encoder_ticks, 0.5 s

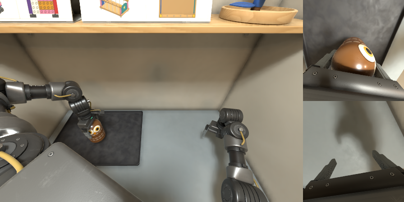R joints 37 -10 -9 70 -8 -108 20, 613 -116 102, 0 0 -100, 0 -100 0, 110. L joints 76 87 -101 114 -67 -11 49, 315 547 123, 0 0 -100, -91 -41 0, 99. Torso joints 795. Base. Head 29 43. Camera 124 42 737, 64 35 -68, 48 -88 0
2469,1936,1951,2848,1956,814,2280,110,2916,3033,895,3341,1286,1927,2606,99,795,0,0,2048,2373,2537

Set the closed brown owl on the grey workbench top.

2468,1936,1951,2851,1955,812,2280,110,2971,2828,861,3402,1236,1893,2874,89,794,0,0,2048,2373,2537
